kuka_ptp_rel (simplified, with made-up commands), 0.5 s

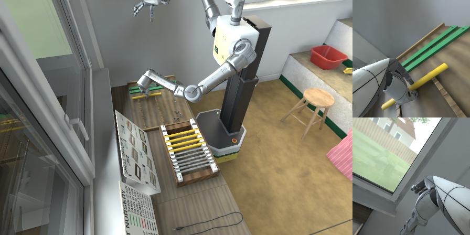R joints -12 128 29 112 -102 43 -115, 589 -355 492, 43 0 -90, 89 -15 43, 104, tips 9 -10 133, 25 112 135, 7 113 135, -11 113 131. L joints 54 15 -45 71 73 -70 -44, 672 -46 30, 0 0 -100, 2 100 0, 8, tips 16 -33 134, 17 -68 135, 7 -47 80, -11 -43 71. Torso joints 730. Base. Camera 810 1207 1101, -20 -66 -73, -96 28 0

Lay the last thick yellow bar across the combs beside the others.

L: PTP_REL {A1 -0.05, A2 0.07, A3 0.02, A4 0.04, A5 0.03, A6 0.00, A7 -0.06}
L: GRIP(1.5)
L: SET_thumb({thumb_x -0.4, thumb_y -3.8, thumb_z -0.1})
L: SET_index({index_x 0.2, index_y 3.8, index_z 0.1})
